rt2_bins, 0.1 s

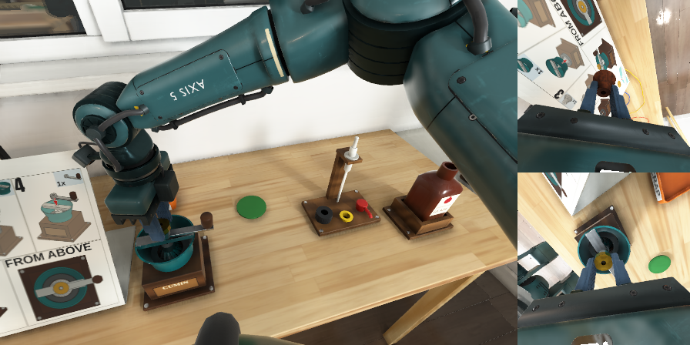R 390 120 157, 0 0 -100, 99 -17 0, 29. L 327 431 251, 13 21 -97, -84 54 0, 23. Base. Head -8 41. Camera 112 -13 501, 75 -10 -66, -14 -99 0

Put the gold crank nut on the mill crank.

0 128 128 128 128 128 85 255 128 128 128 128 128 128 255 128 128 128 128 128
